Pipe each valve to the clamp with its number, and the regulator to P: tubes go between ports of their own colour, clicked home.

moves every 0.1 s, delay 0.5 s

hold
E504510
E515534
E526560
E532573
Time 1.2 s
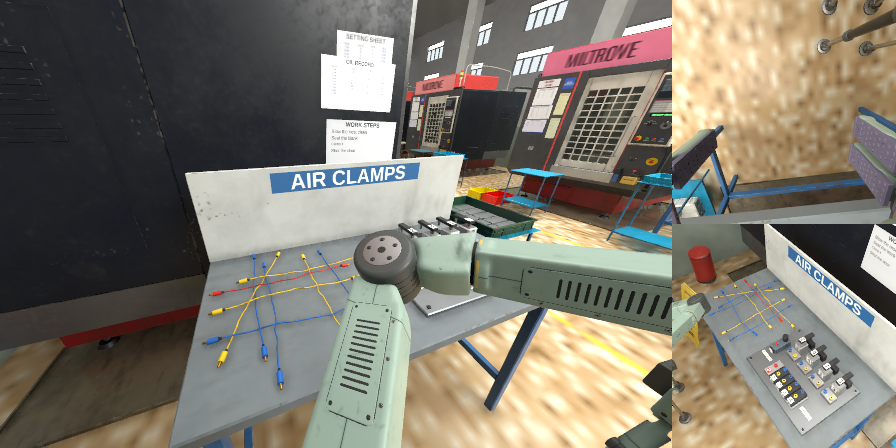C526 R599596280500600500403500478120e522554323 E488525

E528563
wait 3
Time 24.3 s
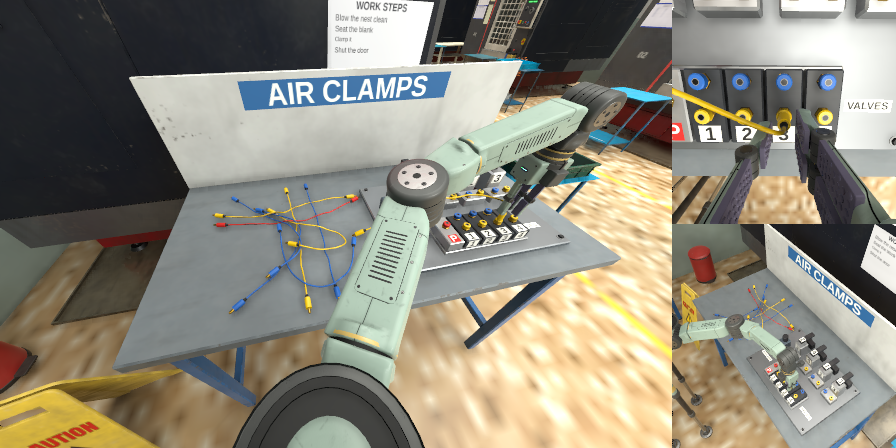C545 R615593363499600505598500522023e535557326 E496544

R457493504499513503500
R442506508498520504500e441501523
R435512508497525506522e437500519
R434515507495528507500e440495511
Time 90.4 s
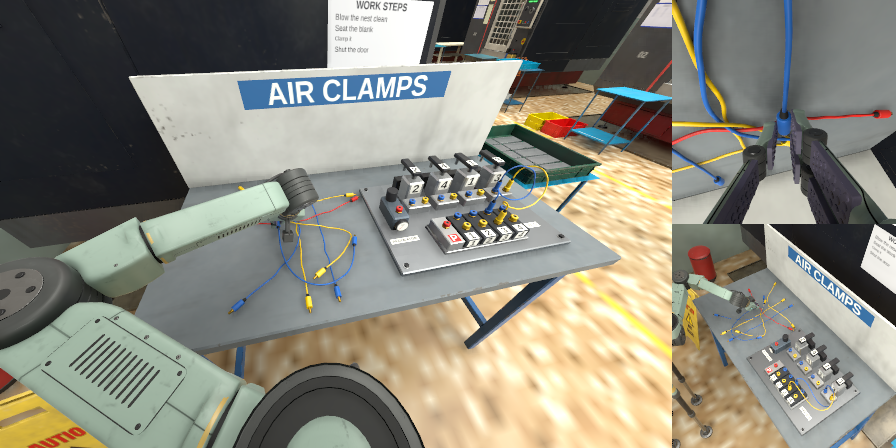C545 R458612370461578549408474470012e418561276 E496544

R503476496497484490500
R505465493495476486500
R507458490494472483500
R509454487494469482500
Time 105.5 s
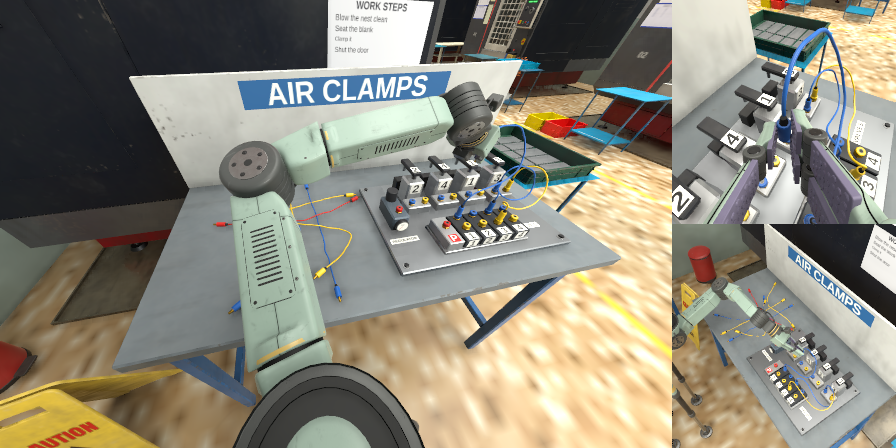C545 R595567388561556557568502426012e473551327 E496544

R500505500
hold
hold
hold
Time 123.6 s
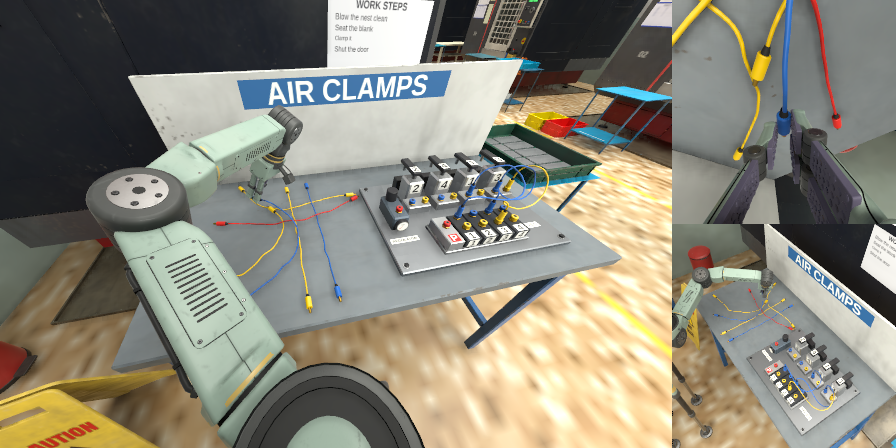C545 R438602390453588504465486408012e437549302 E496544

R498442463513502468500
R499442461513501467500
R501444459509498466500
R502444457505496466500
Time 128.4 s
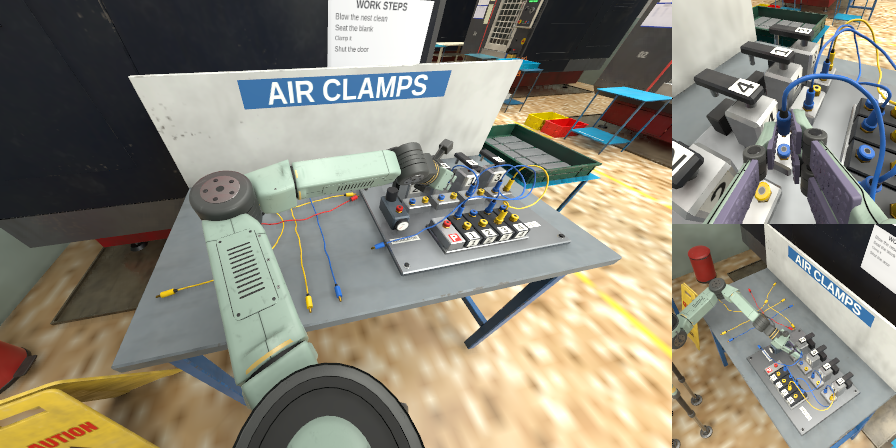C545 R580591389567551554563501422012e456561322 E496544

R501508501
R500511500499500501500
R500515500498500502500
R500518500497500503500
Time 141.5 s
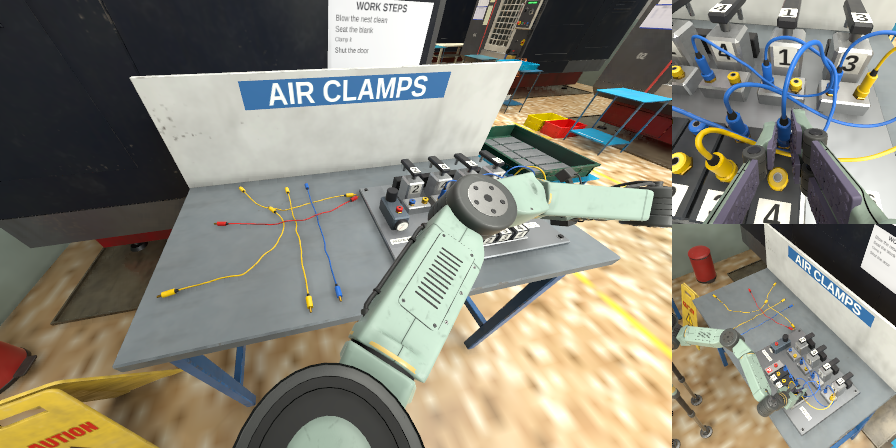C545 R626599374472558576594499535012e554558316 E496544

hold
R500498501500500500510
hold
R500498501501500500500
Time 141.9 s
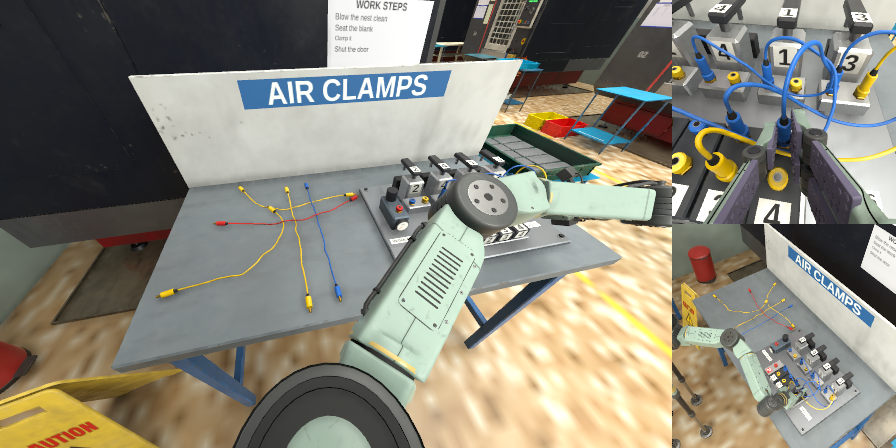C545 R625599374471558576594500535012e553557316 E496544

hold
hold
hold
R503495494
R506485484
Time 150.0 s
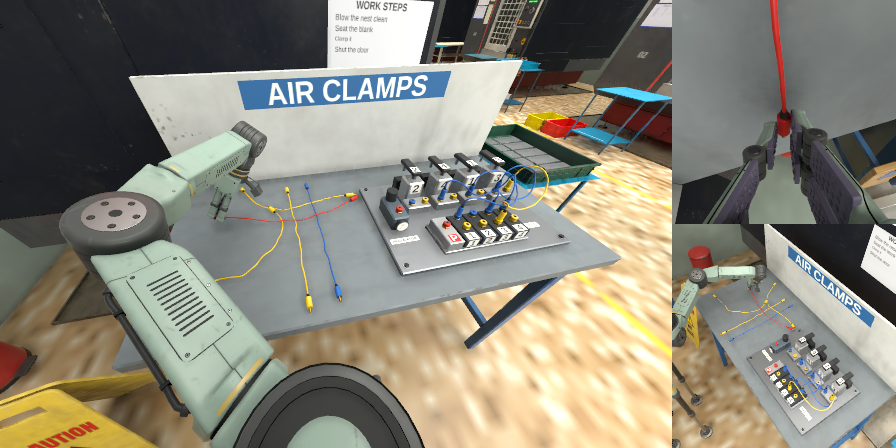C545 R412610375447582480502477403012e432554298 E496544

R531449499505487481500
R535446499505487479500
R536446497505487478500e512479501
R539446496505486477500e514471497
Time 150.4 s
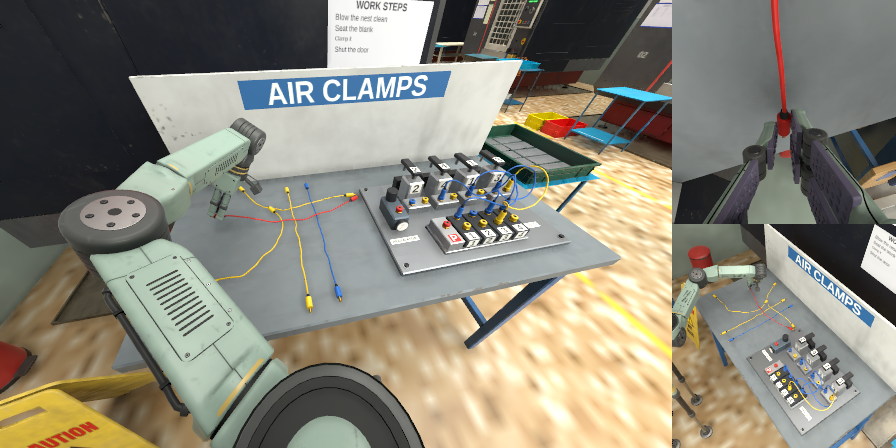C545 R414607375450584479503478403012e432553298 E496544

R542447494505486477500e513469492
R544450492505486478500e507476488
R546453489505486477500
R548457485505486477500
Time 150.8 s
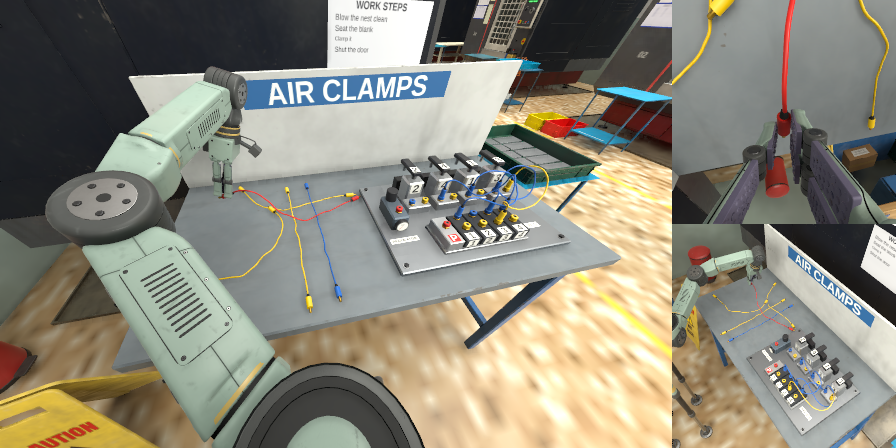C545 R426586375477595480514483403012e435547299 E496544

R551461481505487477500
R554465477505488477500e476505469
R553471475504489477500e473513469
R554476473504489478500e471523472
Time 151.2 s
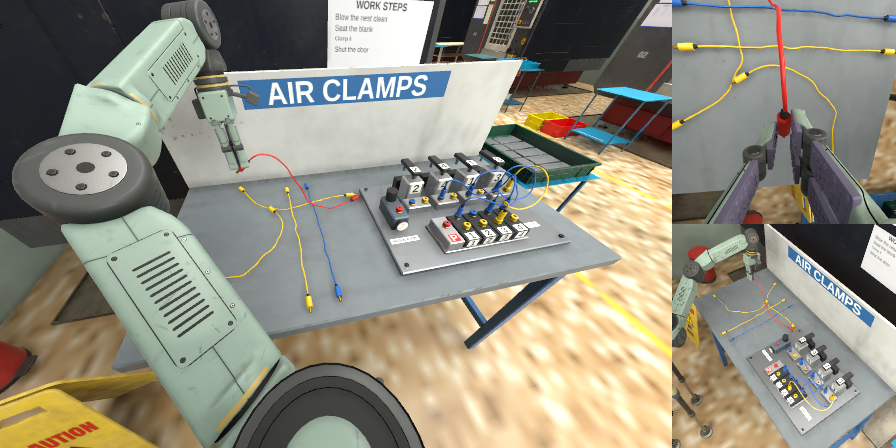C545 R444564373512598487528484405012e440535296 E496544

R556480470504489478500e471528472
R557485470504490480500e476524471
R558491471504492483500e482517471
R560499471504493486500e487512474
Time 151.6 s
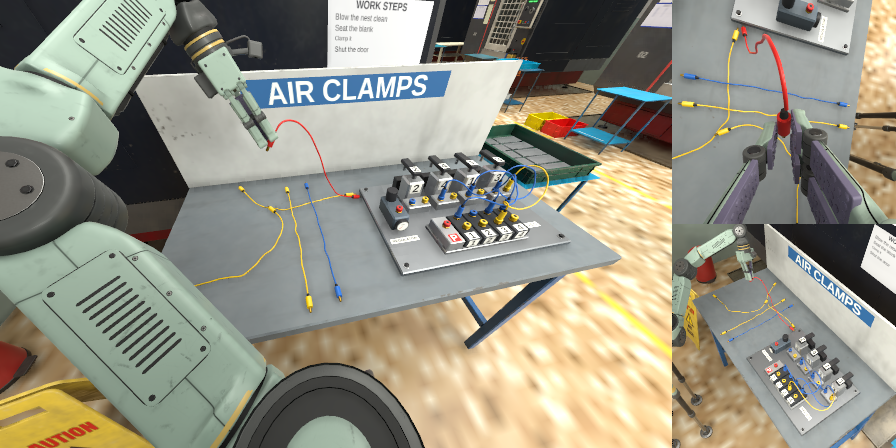C545 R465546365544590501540481411012e434533285 E496544

R561506472503493489500
R560513477503493491500
R561520483504492493500
R559526492504491496500
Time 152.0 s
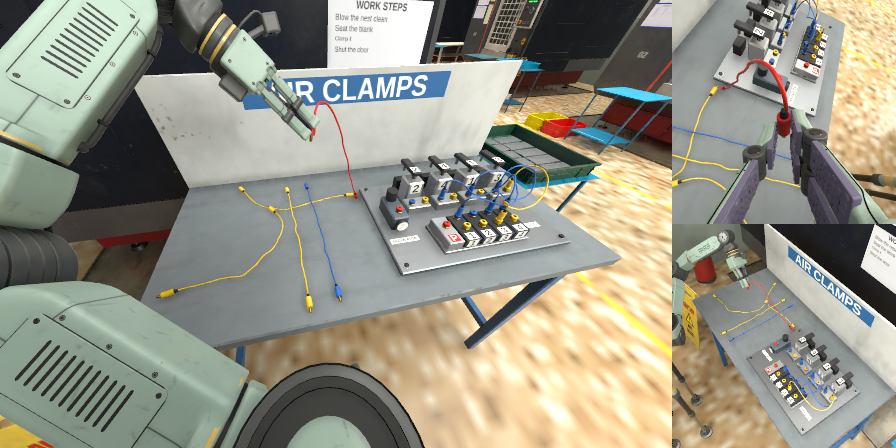C545 R489537354567573515547474416012e423541272 E496544

R559531500505489498500e509484507
R556533507506487500500e513483520
R553532510506488500500e520475523
R534521507504492500500e516479514
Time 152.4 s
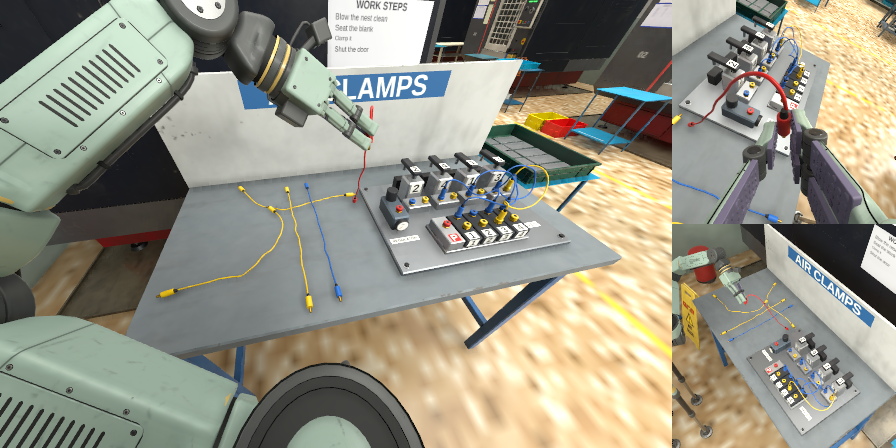C545 R515538343576560526552470420012e419543263 E496544

R512508501e506492503
Re500499499
hold
hold
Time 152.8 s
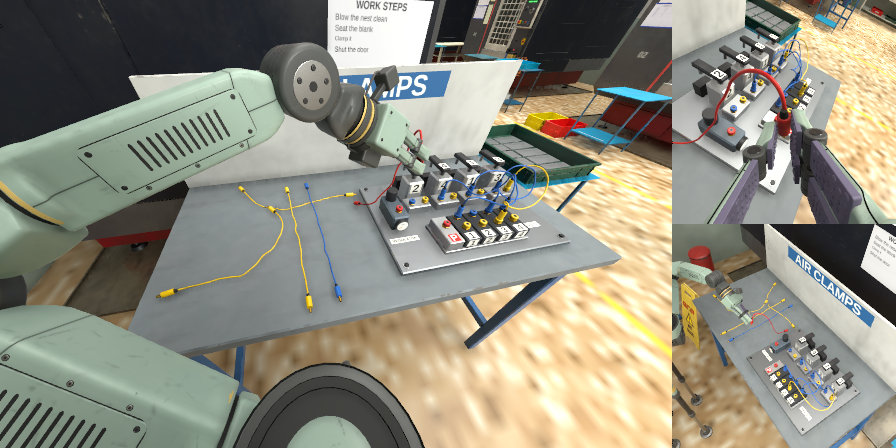C545 R539550342572556542563473427012e423537266 E496544

hold
R491489500500501499500e490520507
R482476500500502498500e483539515
R473464500500502497500e484543515
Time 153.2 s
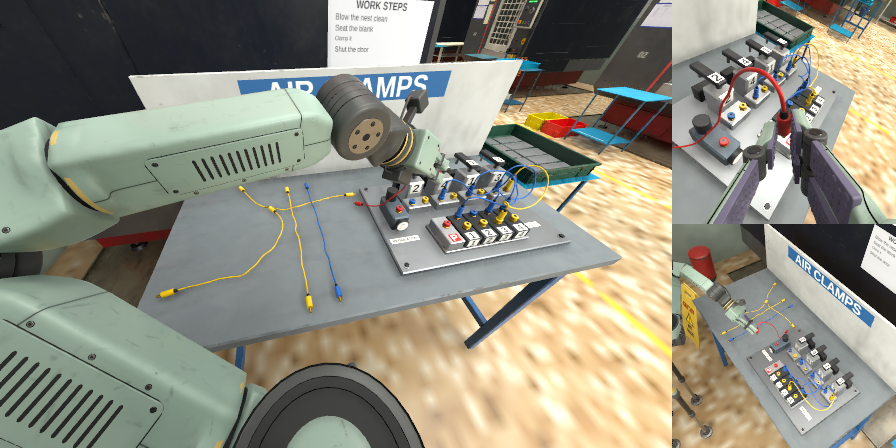C545 R548555344569554548568476431012e428531269 E496544

R468457501499502497500e489530507
R466453500499502497500e493518502
R467452500499502497500
R472459501500501497500
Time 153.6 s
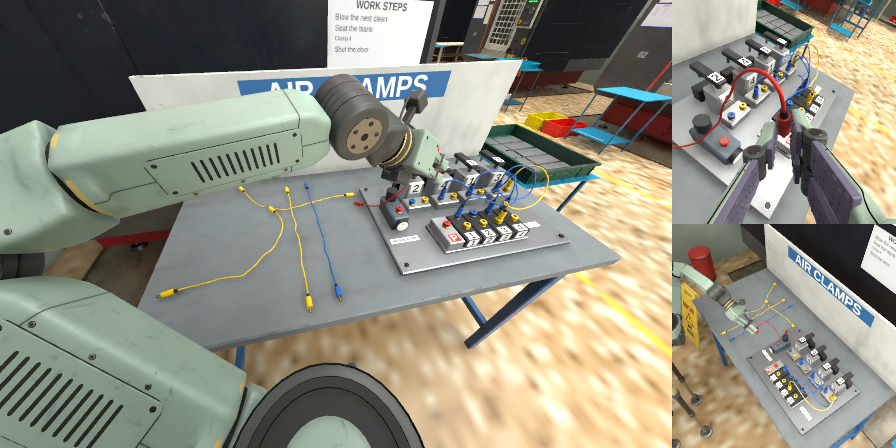C545 R546554344569554548567476430012e426534270 E496544

R479467501500501497500
R485477501500501498500
R490484501500501499500
R494490500
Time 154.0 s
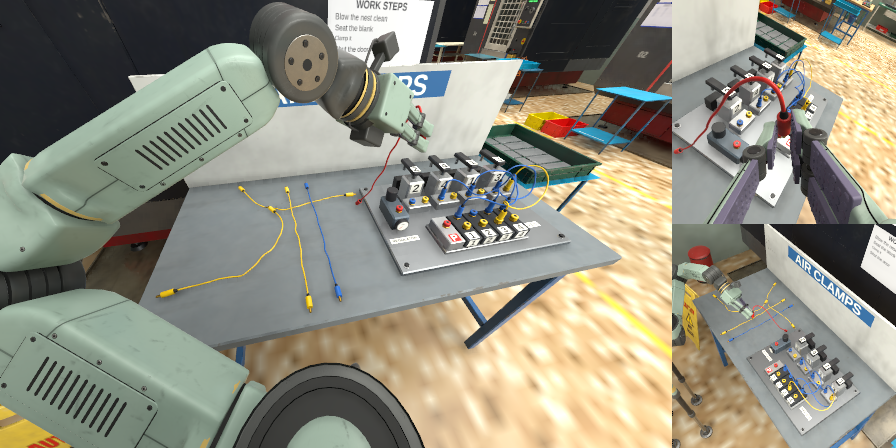C545 R534537344573551546564472428012e421548274 E496544

hold
hold
hold
hold
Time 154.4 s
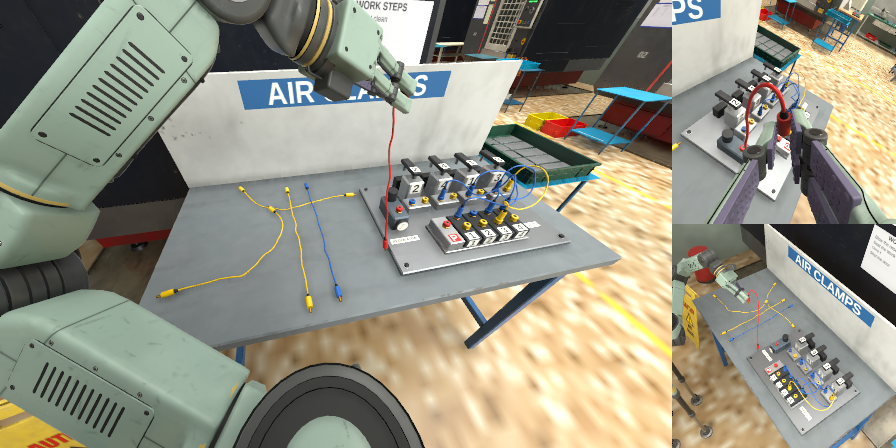C545 R524522344576548544562469427012e420549274 E496544

hold
hold
hold
hold
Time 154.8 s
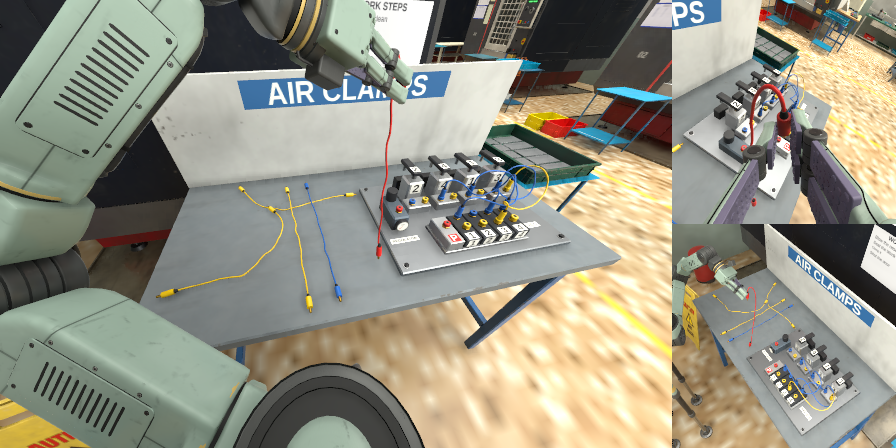C545 R522520344576548544561469427012e421548274 E496544

hold
hold
hold
hold
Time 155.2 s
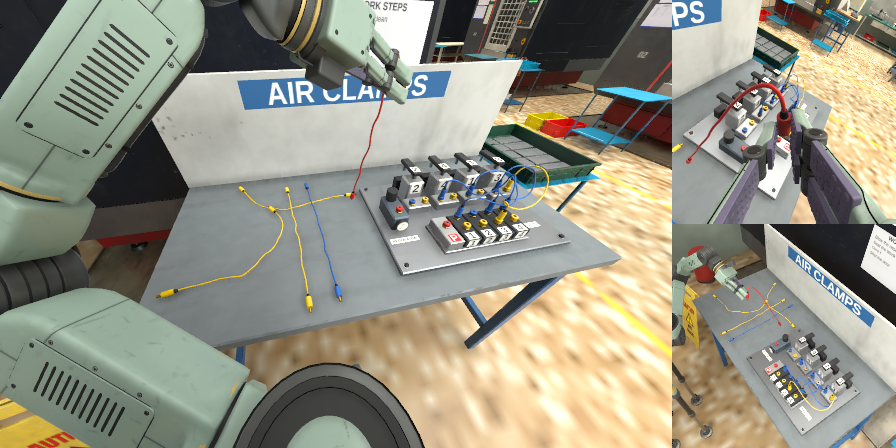C545 R522520344576548544561469427012e421548274 E496544

hold
hold
hold
hold
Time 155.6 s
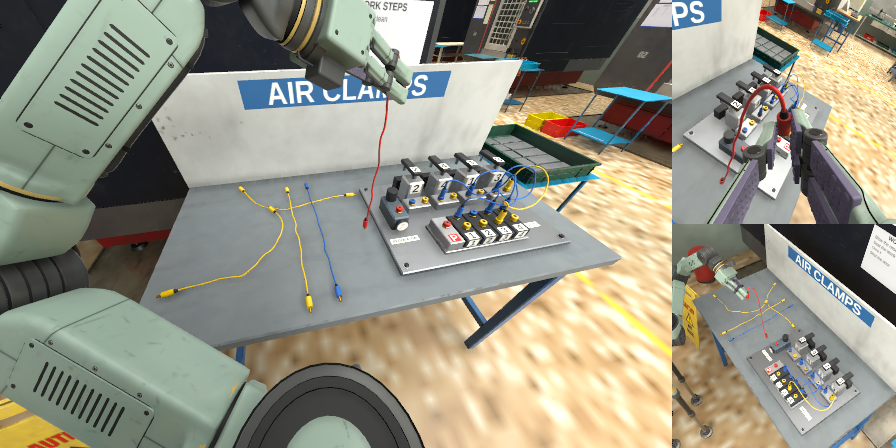C545 R522520344576548544561469427012e421548274 E496544

hold
hold
hold
hold
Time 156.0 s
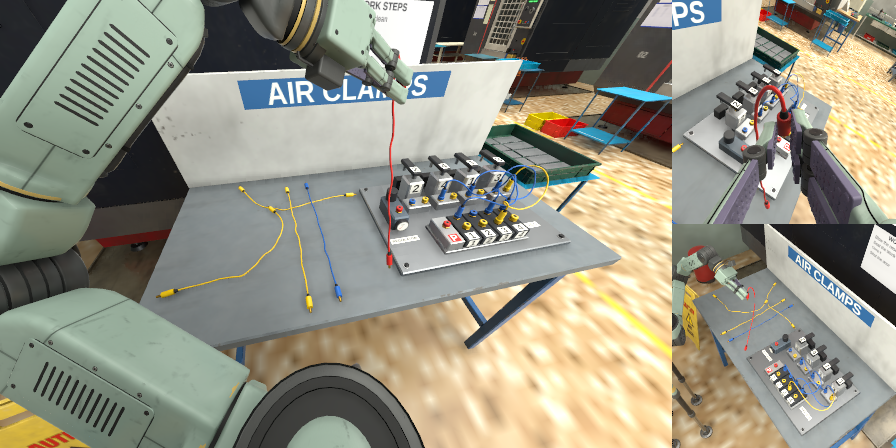C545 R522520344576548544561469427012e421548274 E496544

hold
hold
hold
hold
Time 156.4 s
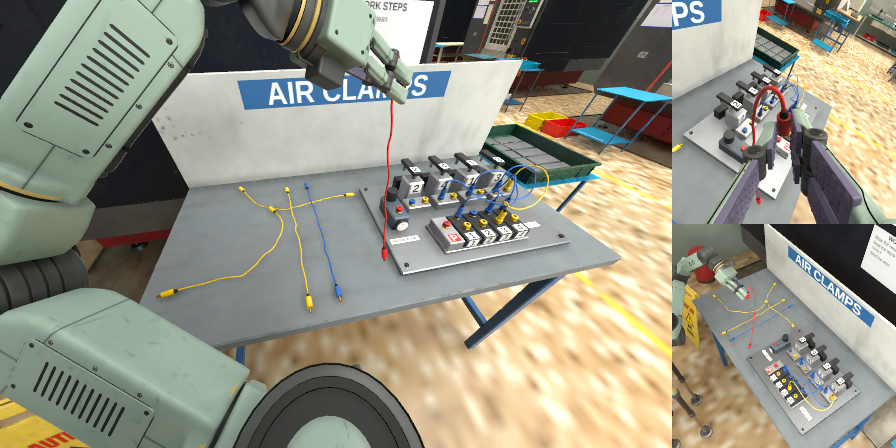C545 R522520344576548544561469427012e421548274 E496544

hold
hold
hold
hold
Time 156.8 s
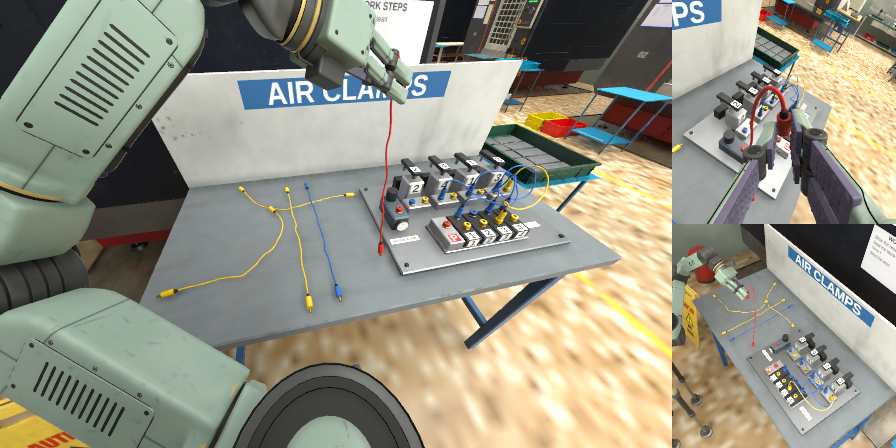C545 R522520344576548544561469427012e421548274 E496544

hold
hold
hold
hold
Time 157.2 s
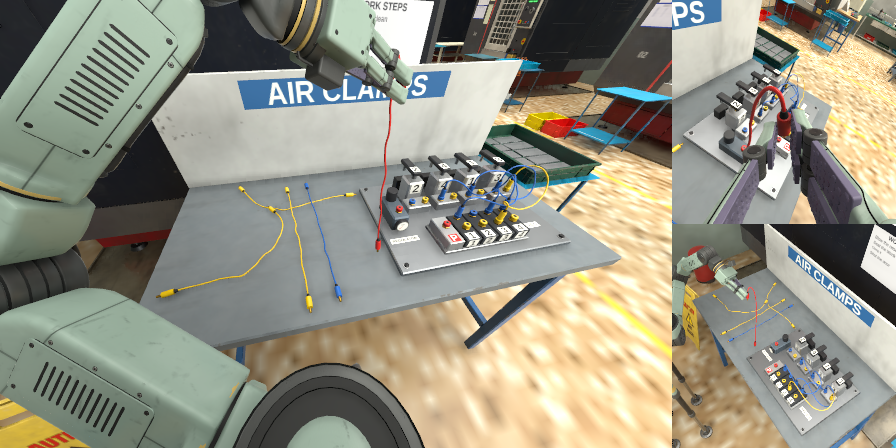C545 R522520344576548544561469427012e421548274 E496544

hold
hold
hold
hold
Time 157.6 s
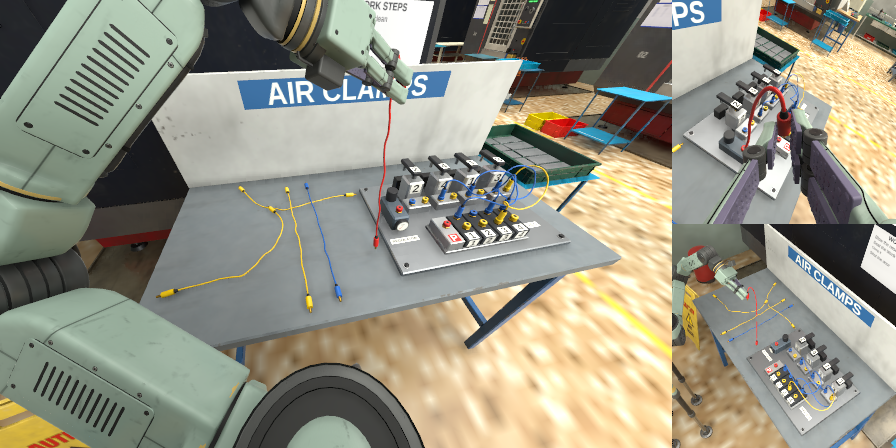C545 R522520344576548544561469427012e421548274 E496544

hold
hold
hold
hold
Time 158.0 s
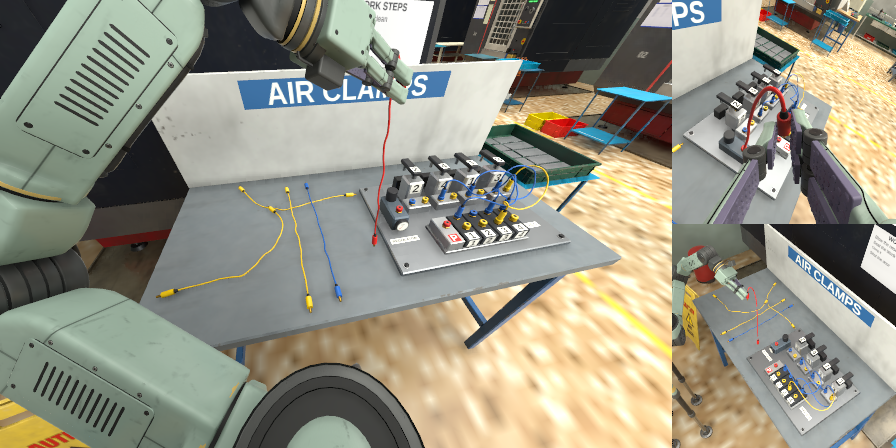C545 R522520344576548544561469427012e421548274 E496544

hold
hold
hold
hold
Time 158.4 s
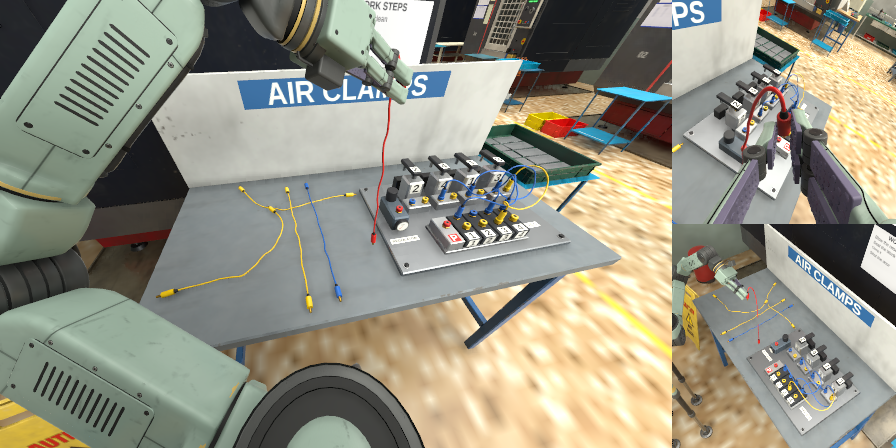C545 R522520344576548544561469427012e421548274 E496544

hold
hold
hold
hold
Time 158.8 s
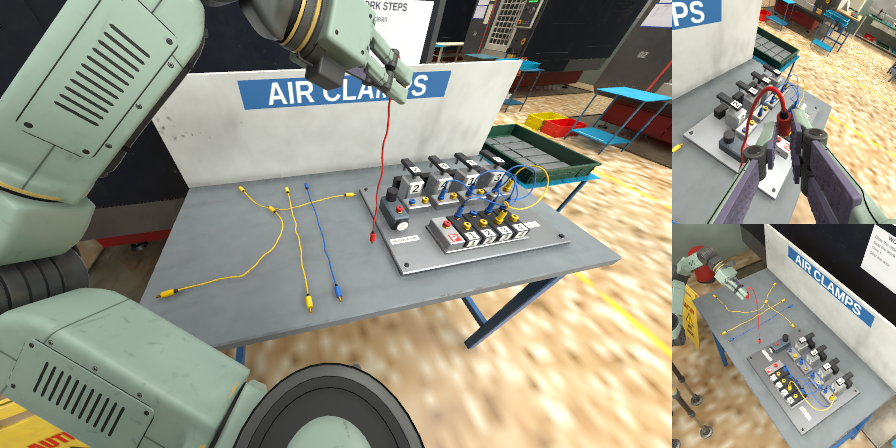C545 R522520344576548544561469427012e421548274 E496544

hold
hold
hold
hold
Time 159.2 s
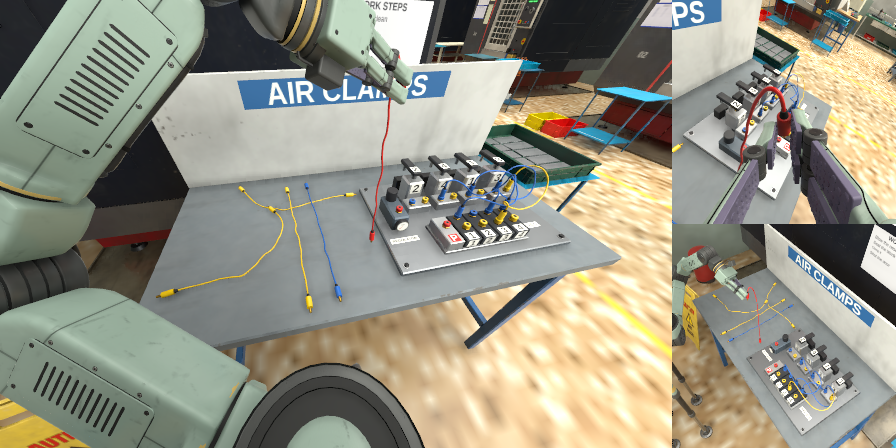C545 R522520344576548544561469427012e421548274 E496544

hold
hold
hold
hold
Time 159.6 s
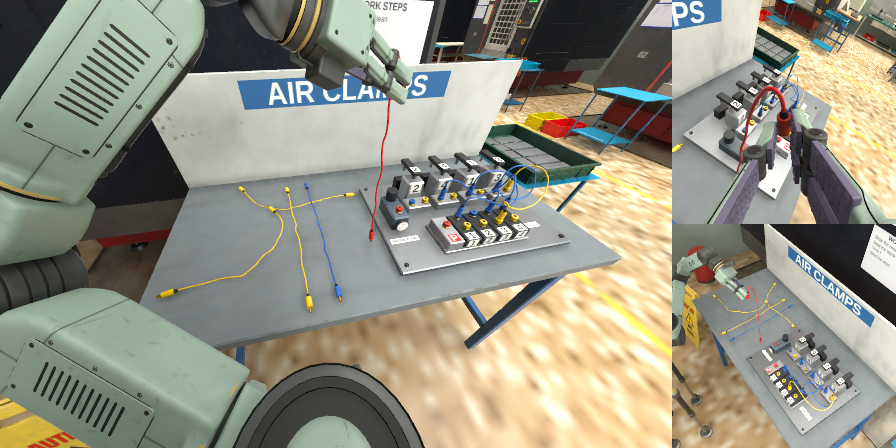C545 R522520344576548544561469427012e421548274 E496544

hold
hold
hold
R489499497501500499500
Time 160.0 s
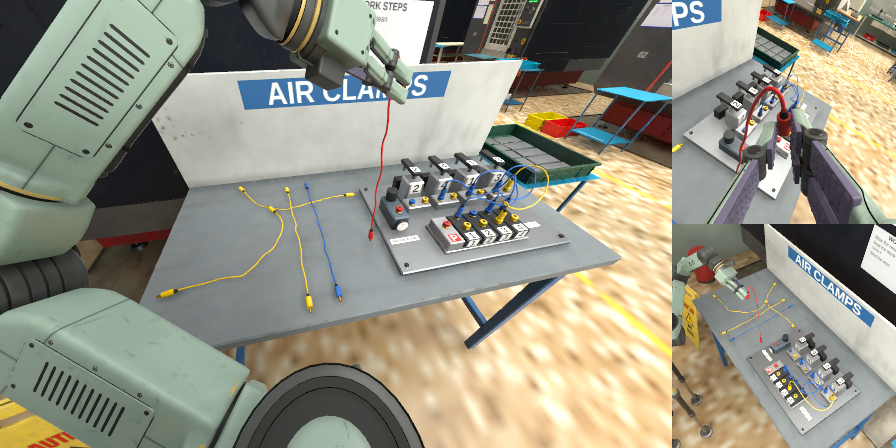C545 R522520344576548544561469427012e421548274 E496544

R477499494502500499500
R470501493503500499500
R470506493503501499500
R478518495503500498500
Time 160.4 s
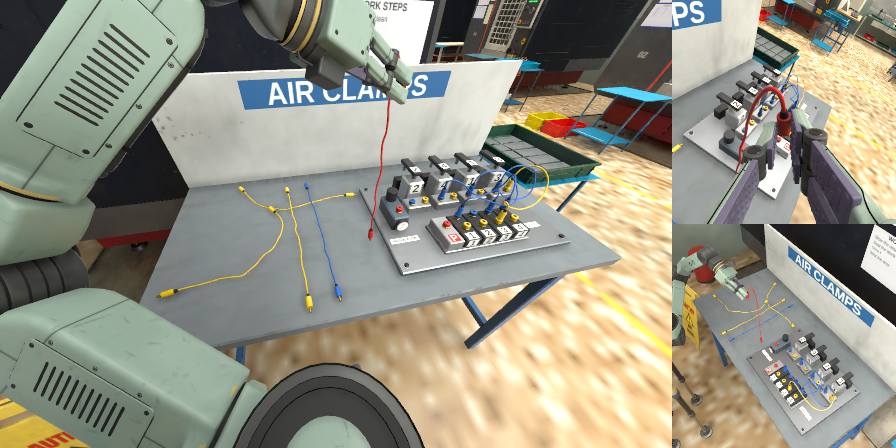C545 R522520344576548544561469427012e421548274 E496544

R489529498503500498500
R504537503503500499500
R519541507503500499500
R534541511504499498500
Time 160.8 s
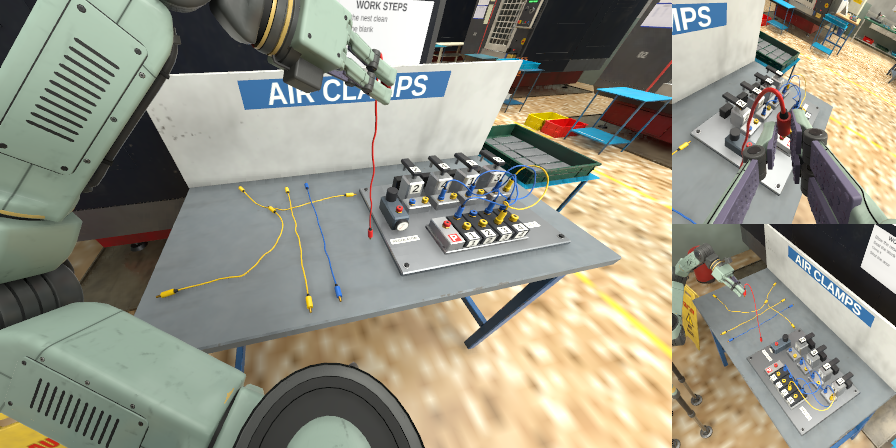C545 R514520342577546545561471426012e418554271 E496544

R543539514505499498500
R548537515505499498500
R551535515504498499500
R552531515503497503500
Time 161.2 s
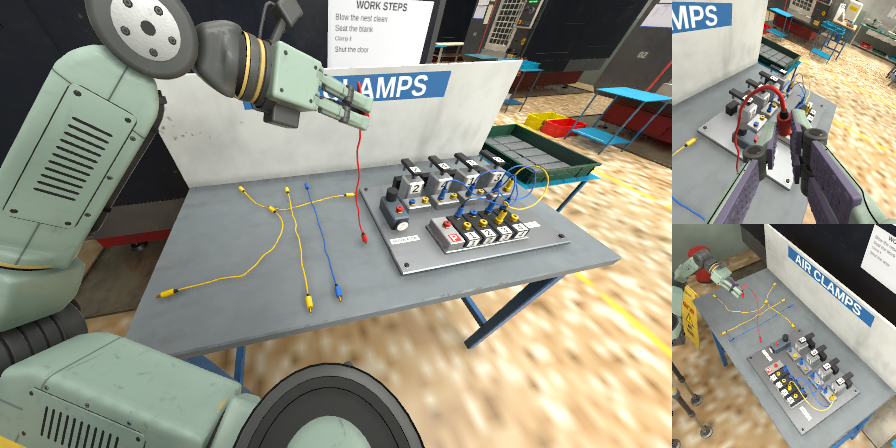C545 R509531341578541547560472425012e414567266 E496544

R554530515502497506500
R554528515502497507500e530449536
R556528514502497508500e538458546
R556526511501498511500e544476556
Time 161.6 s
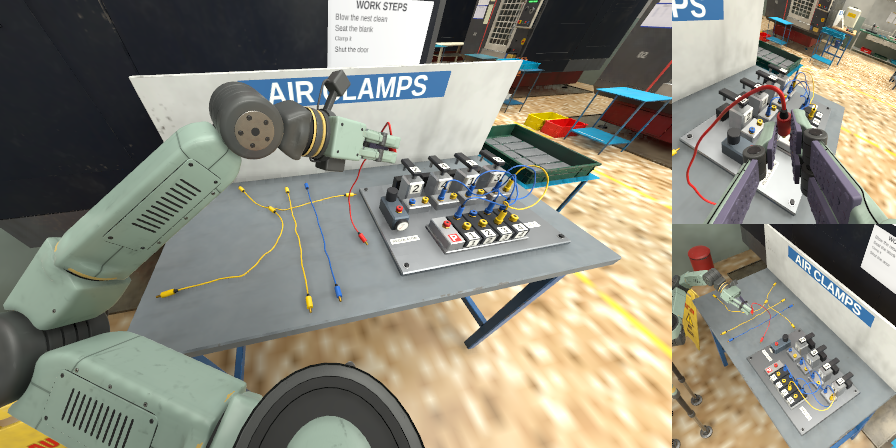C545 R526548347579536550560476424012e414571271 E496544

R553525507501498512500e549495561
R541527503501499511500e542501548
R527528501501499509500e531498530
R513524500501499507500
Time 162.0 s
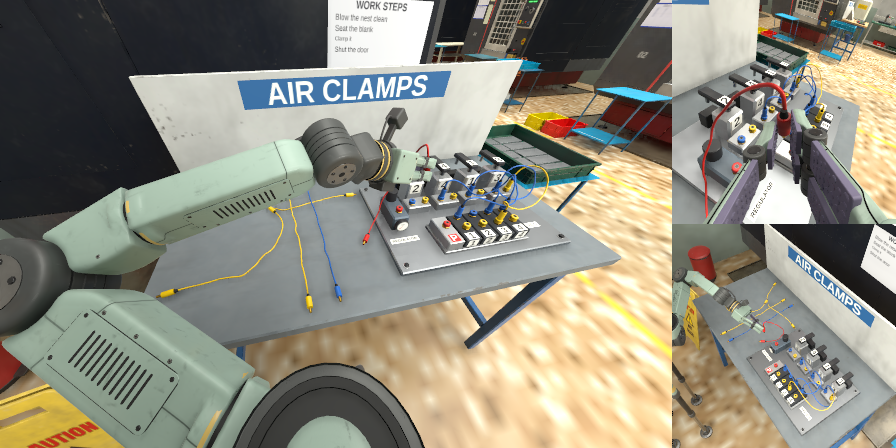C545 R549561354574540554564482425012e423553283 E496544

R506519500501500504500
R502511500500500502500
hold
hold
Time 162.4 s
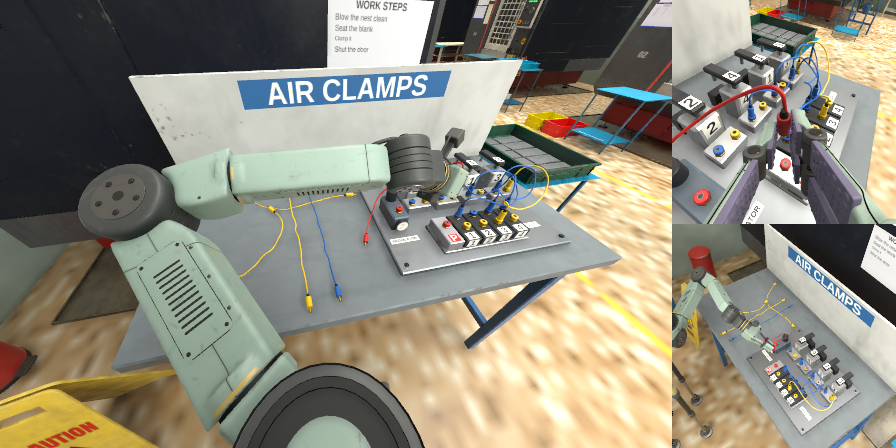C545 R570573357566550556567494426012e441548306 E496544

hold
hold
hold
hold
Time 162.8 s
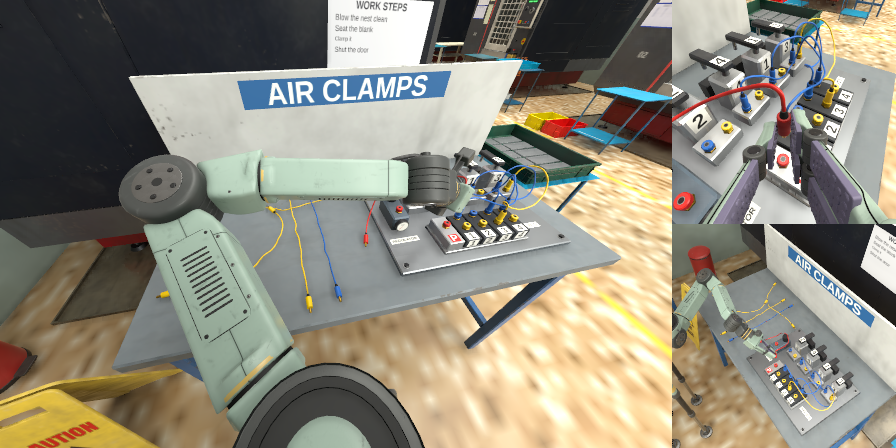C545 R574581357562554557568499427012e446548310 E496544

R499509499502500499500
R497518498504500498500
R497521498
R498520498
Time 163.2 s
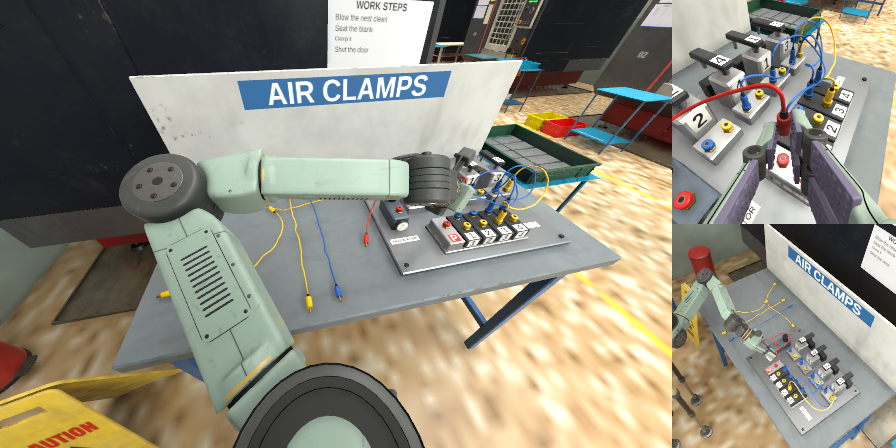C545 R574581357562554557568499427012e446548311 E496544

R499521498
R500521499
R501517501e500508503
R502512502e502505503
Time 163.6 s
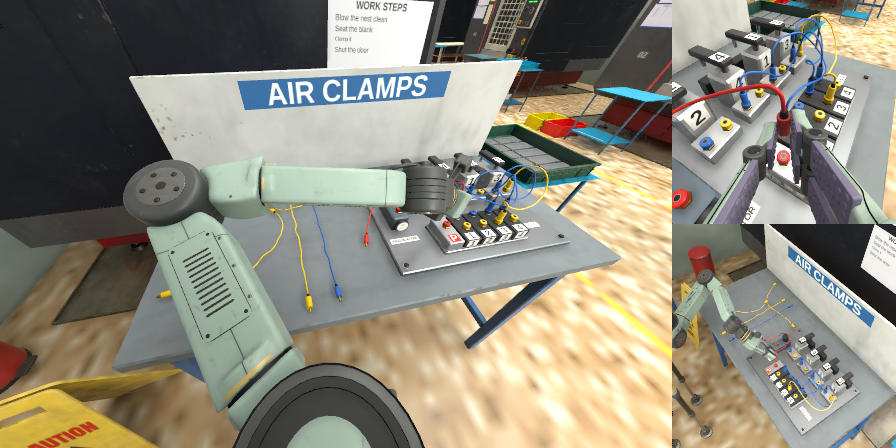C545 R573585356563552558568500427012e445552311 E496544

R502509502
R502507502
R501509501
R500511500499500501500
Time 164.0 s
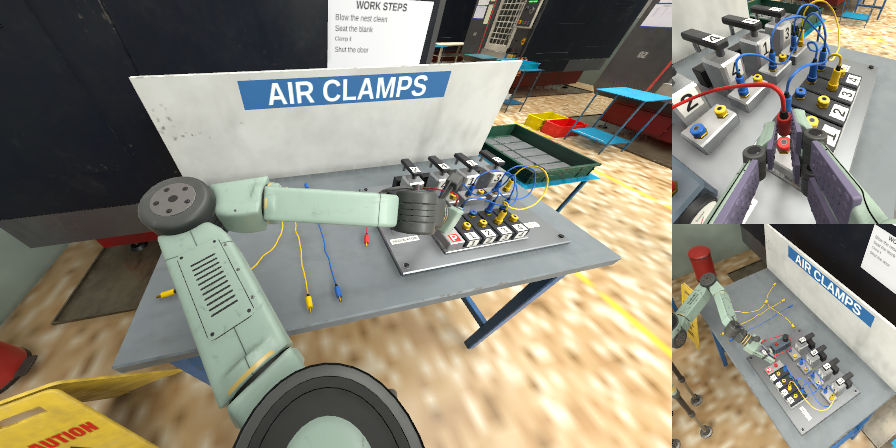C545 R573594356563551559568500427012e444559313 E496544

R500515500498500502500
R500516500497500503500
R500515500
R500512501
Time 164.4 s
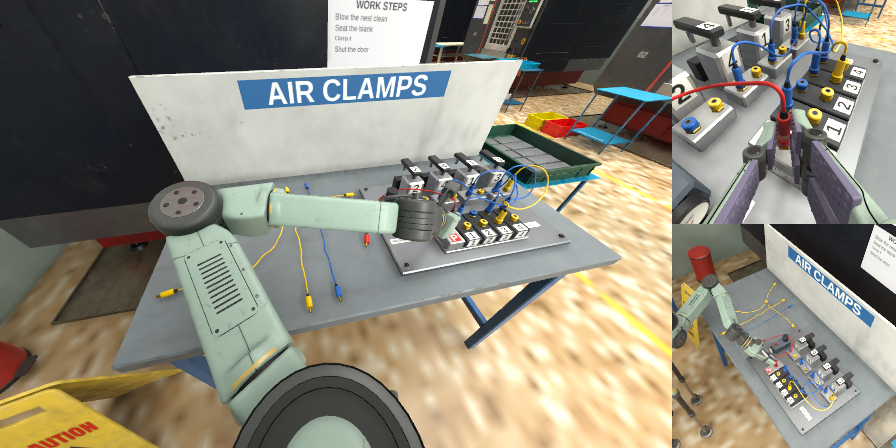C545 R574598357563551559568500427012e445561314 E496544

R500505501498500501500
R500498501499500500500
R500497501e500495499
Re500493499
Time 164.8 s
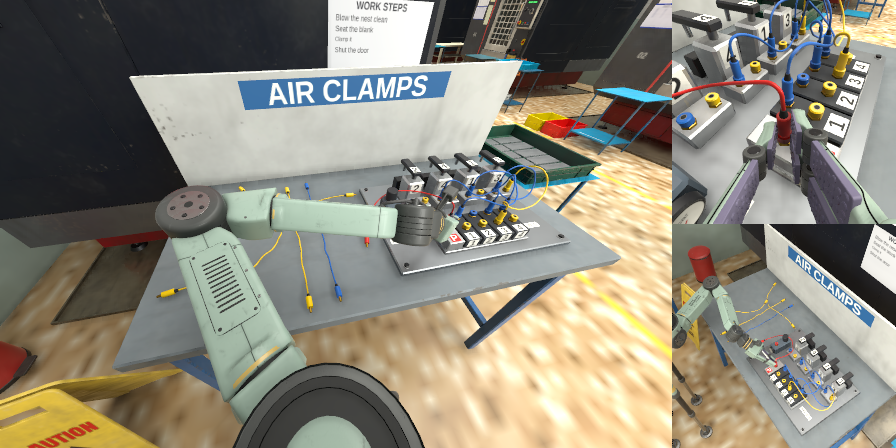C545 R574601357563551559568501427012e445564315 E496544

hold
hold
R500500500500500500500
hold
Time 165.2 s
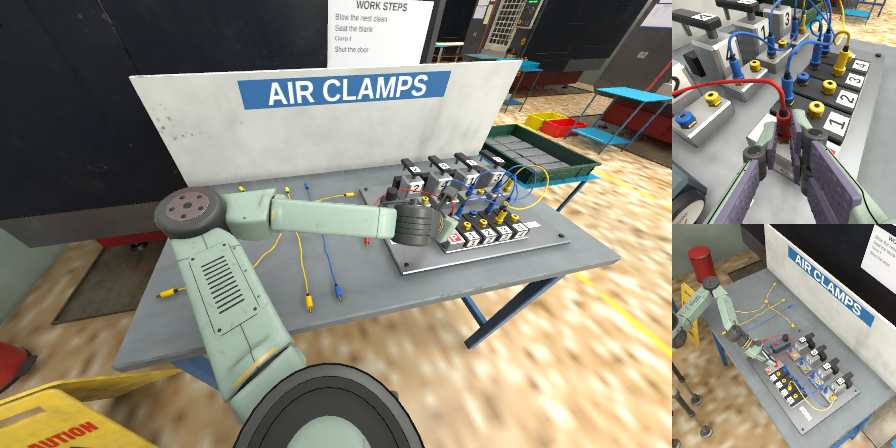C545 R573601357563552558568501427012e445564315 E496544

hold
hold
R500500500500500500511
hold
hold
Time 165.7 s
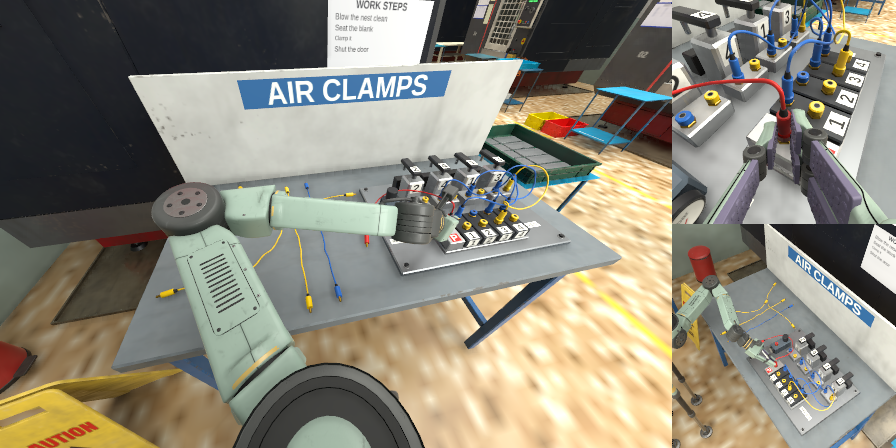C545 R573601357562553558568500427012e445562315 E496544

hold
R499499499
R493491494501500499500
R485481486
R476472478
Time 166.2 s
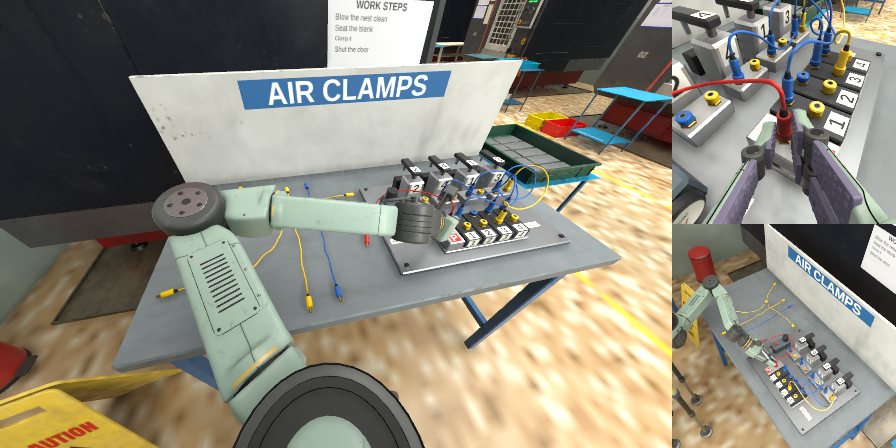C545 R573601357562553558568500427017e445562315 E496544

R470467473e471474461
R469464477e471472456
R473464486
R468471499495494503500e484482467
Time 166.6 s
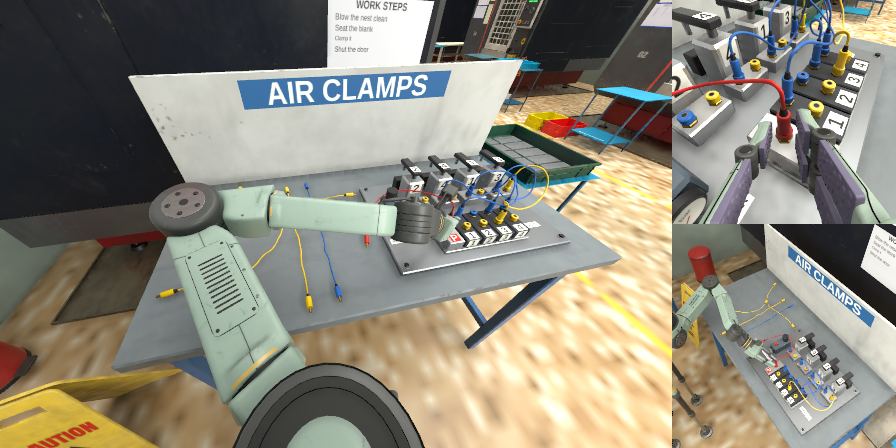C545 R572599356563552558568500427023e444561313 E496544

R459481509489488508522e490490478
R460493515483482512500e503494501
R466503517477479515500e518494523
R474509517474478516500e530491535
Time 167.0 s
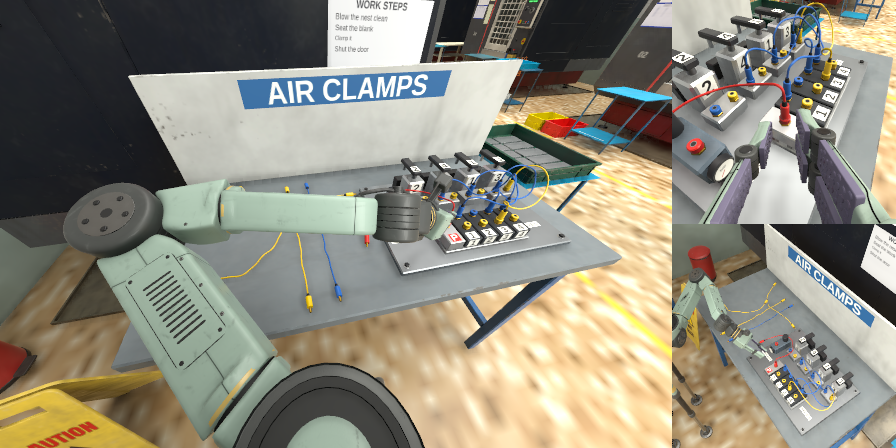C545 R561586346563551559568501427023e433552298 E496544

R478510517472480516500e535497541
R478512518469482515500e537505542
R478515518467484514500e535503535
R477518519466487511500
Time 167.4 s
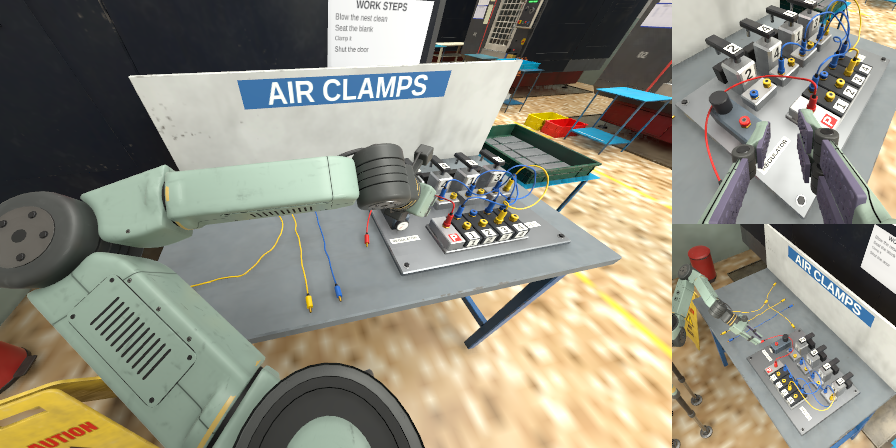C545 R545577348548565559579498438030e429547290 E496544

R476520519465489507500e528503523
R476525519467492503500e522513521
R480527516472495500500e517516518
R485526511479497498500e512511512
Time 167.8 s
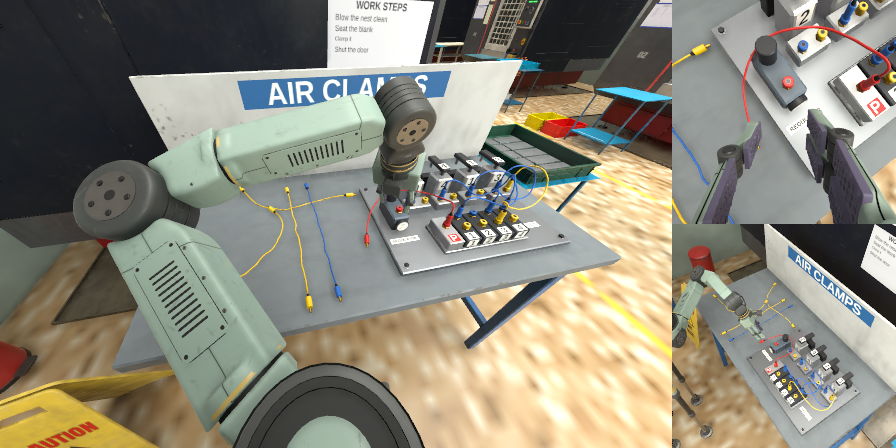C545 R535581355517592535593497464045e441547306 E496544

R491523507486498498500e508509508
R496515503493499498500
hold
hold
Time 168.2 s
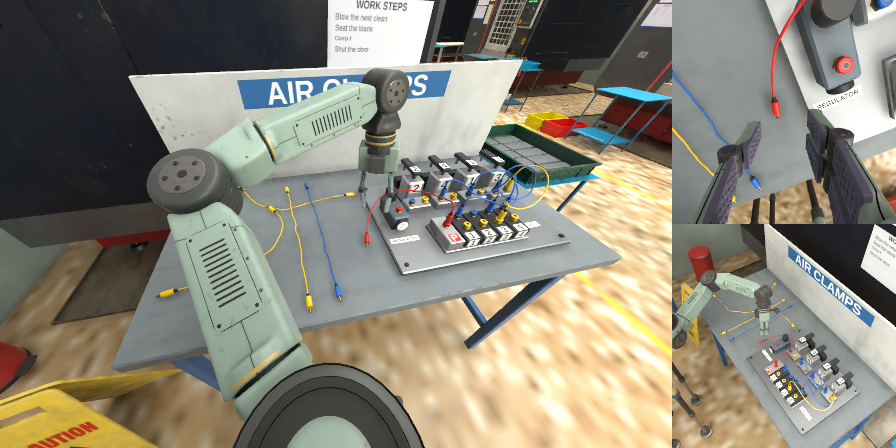C545 R525590363505599487598493482045e453549316 E496544

hold
R502508493500501498479
R503517486500501495500
R503524485499500493500
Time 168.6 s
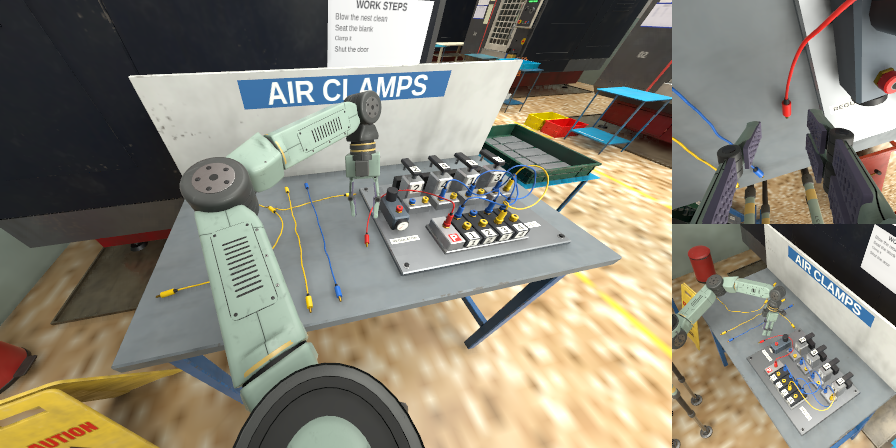C545 R520599366509593464598486488045e456554320 E496544

R503526488498500493500
R503526492498500495500
R501521495
R501513497
